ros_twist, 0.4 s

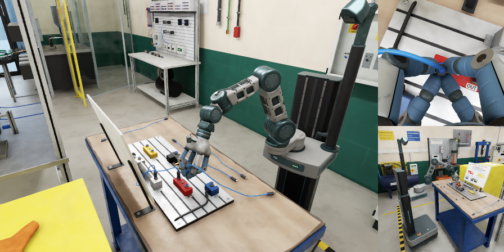R 703 -120 101, 56 9 -82, -45 -80 -40, 8, tips 0 -18 154, 18 0 155, 0 9 150, -9 0 151. Base. Camera 1248 473 706, -61 -66 -43, -73 68 -1

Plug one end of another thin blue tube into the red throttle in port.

twist: {linear: {x: 0.018, y: 0.001, z: -0.043}, angular: {x: -0.03, y: 0.00, z: 0.00}}
gripper: {position: 0.000}
thumb: {thumb_x: 0.000, thumb_y: 0.000, thumb_z: 0.000}
index: {index_x: 0.000, index_y: 0.000, index_z: 0.000}
middle: {middle_x: 0.000, middle_y: 0.000, middle_z: 0.000}
ring: {ring_x: 0.000, ring_y: 0.000, ring_z: 0.000}
cmd_vel: {linear: {x: 0.000, y: 0.000}, angular: {z: 0.000}}
